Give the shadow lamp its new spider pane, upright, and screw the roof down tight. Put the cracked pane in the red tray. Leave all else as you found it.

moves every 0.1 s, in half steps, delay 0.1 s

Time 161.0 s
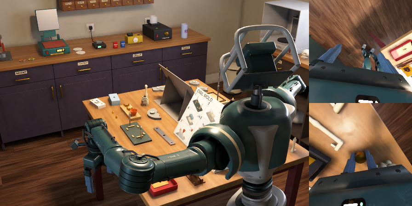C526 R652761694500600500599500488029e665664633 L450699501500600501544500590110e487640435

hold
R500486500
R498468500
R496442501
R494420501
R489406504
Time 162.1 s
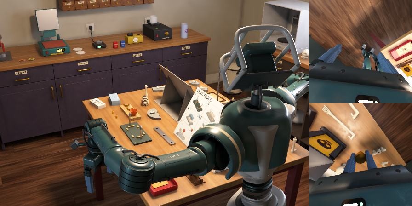C526 R645726696500600500599500488029e673659626 L450699501500600500544500590110e487640435

R438420517500486500500
R431430519500484500500
R421438520500482500500
R417450521500480498500
R412466522500478500500e436490539
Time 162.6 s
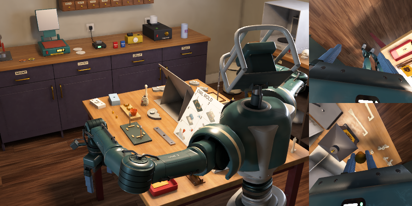C526 R630708699500600500600500501029e665658633 L450699501500600500544500590110e487640435

R414482522500476500500e434488534 Le502494500
R434506516500476500500
R457522510500476500500
R481532504500486500500
R496532501
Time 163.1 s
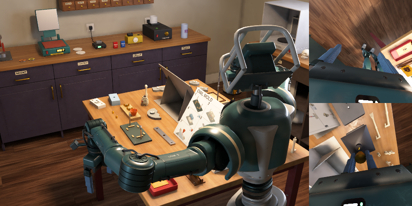C526 R610705704500600500597500523029e651657641 L450699501500600500544500590110e487639435

R500518500
R500506500
hold
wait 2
R502502500
R504506501
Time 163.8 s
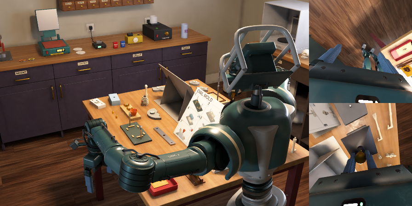C526 R610709704500600500597500525029e651658641 L450699501500600501544500590110e487639435

R504510501
R502512500
R500512500
R500510500
R500510500
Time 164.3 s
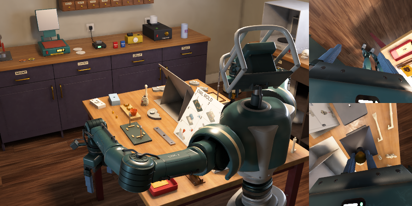C526 R610712705500600500597500525029e651659641 L450699501500600501544500590110e487639435

hold
R500502498
R500500500
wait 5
R500500498500510500500
R500500498500528500500
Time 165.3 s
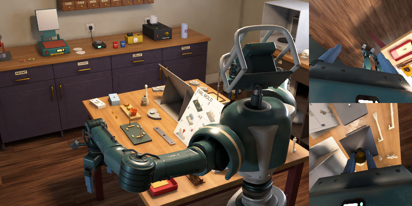C526 R610713705500600500597500525029e651659641 L450699501500600501544500590110e487639435

R500500498500562500500
R500500498502594500500
R500500498502608500500
R500500498502612500500
R500500498502612500500
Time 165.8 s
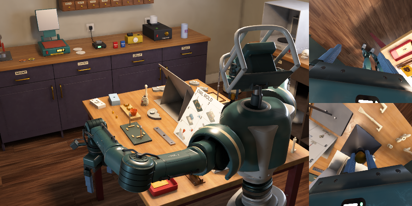C526 R610713705500600500588500453029e651659641 L450699501500600500544500590110e487639435

R500500500502612500500
R500500500502614500500
R500500500504612501500
R500500500504612501500e506494499
R500500500504612501500
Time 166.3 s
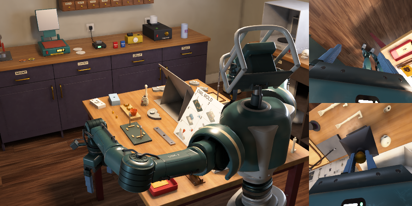C526 R610713705500600499514499401029e650660641 L450699501500600501544500590110e487639435

R500500500504610499500
R500500500504612499500
R500498500504612499500
R500498500504614499500
R500498500504612499500
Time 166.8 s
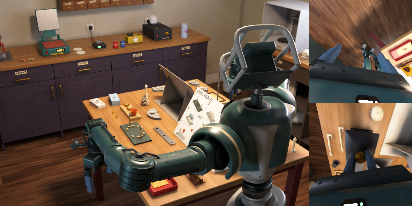C526 R610713705500600499422499438029e650660641 L450699501500600500544500590110e487639435

R500498500504610499500
R500498500502612498500
R500498498502612498500e500494500 Le500500502
R500500498502612498500
R500500498502612498500
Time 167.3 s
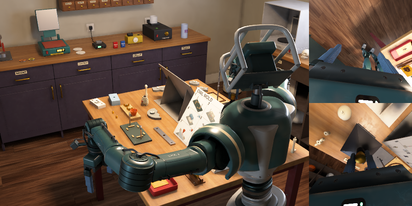C526 R610713705500600500407500537029e651659641 L450699501500600500544500590110e487639435

R500498500502612500500
R500498500502612500500
R500498500502610500500
R500498500504610501500
R500500500504610499500
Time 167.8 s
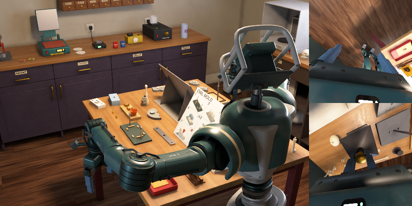C526 R610713705500600499494501600029e650660641 L450699501500600500544500590110e487639435

R500500500504606499500e504494501
R500500500502566500500
R500500500502524500500
hold
hold
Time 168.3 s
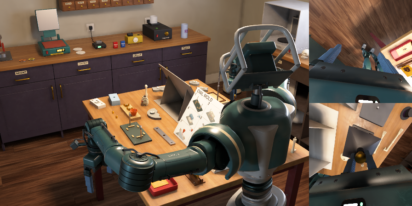C526 R610713705500600499553501585029e650659641 L450699501500600501544500590110e487639435

R500500500502488500510
R500500500502470500500
R500500500500438500500
R502500500498406500500
R500500500498392500500
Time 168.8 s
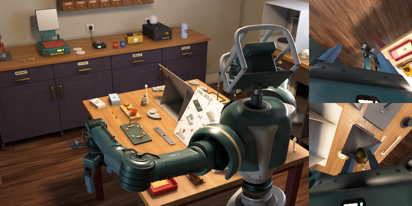C526 R610714705500600500531500595039e651659641 L450699501500600501544500590110e487639435

R500500500500388500500
R500500500500388500500
R500500500498388500500
R500500500498390500500
R500500500498390500500
